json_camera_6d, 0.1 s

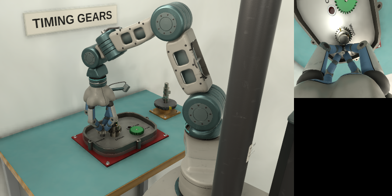R -164 98 1079, 1 91 42, -49 37 -79, 10, tips 0 -16 156, 22 0 157, 0 13 156, -22 0 157. Base. Camera 616, 3 -91 -42
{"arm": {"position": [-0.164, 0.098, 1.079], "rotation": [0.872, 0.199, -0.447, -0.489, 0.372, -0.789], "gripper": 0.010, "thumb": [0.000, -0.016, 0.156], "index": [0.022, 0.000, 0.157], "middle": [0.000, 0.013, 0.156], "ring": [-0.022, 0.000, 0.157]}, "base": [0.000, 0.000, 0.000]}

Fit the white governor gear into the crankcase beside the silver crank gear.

{"arm": {"position": [-0.164, 0.099, 1.079], "rotation": [0.872, 0.198, -0.447, -0.489, 0.373, -0.789], "gripper": 0.013, "thumb": [0.000, -0.018, 0.156], "index": [0.024, 0.000, 0.157], "middle": [0.000, 0.015, 0.156], "ring": [-0.024, 0.000, 0.157]}, "base": [0.000, 0.000, 0.000]}
